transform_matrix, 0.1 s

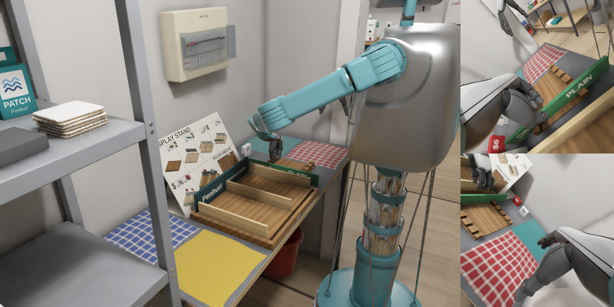R 342 -276 213, 0 0 -100, 97 24 0, 96, tips 15 -12 123, 21 106 124, 4 106 125. L 438 94 103, 0 -1 -100, -6 100 -1, 17, tips 15 -31 124, 22 -63 125, 4 -63 125. Base. Camera -235 1237 742, 57 -71 -42, -79 -61 -4
right matrix: -0.245 0.970 -0.001 0.342 0.970 0.245 -0.002 -0.276 -0.002 -0.001 -1.000 0.213; gripper: 0.096; thumb: 0.015 -0.012 0.123; index: 0.021 0.106 0.124; middle: 0.004 0.106 0.125
left matrix: -0.998 -0.060 -0.002 0.438 -0.060 0.998 -0.014 0.094 0.003 -0.014 -1.000 0.103; gripper: 0.017; thumb: 0.015 -0.031 0.124; index: 0.022 -0.063 0.125; middle: 0.004 -0.063 0.125
base: 0.000 0.000 0.000

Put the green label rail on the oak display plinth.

left matrix: -0.998 -0.065 -0.001 0.452 -0.065 0.998 -0.003 0.079 0.002 -0.003 -1.000 0.095; thumb: 0.015 -0.031 0.125; index: 0.022 -0.062 0.125
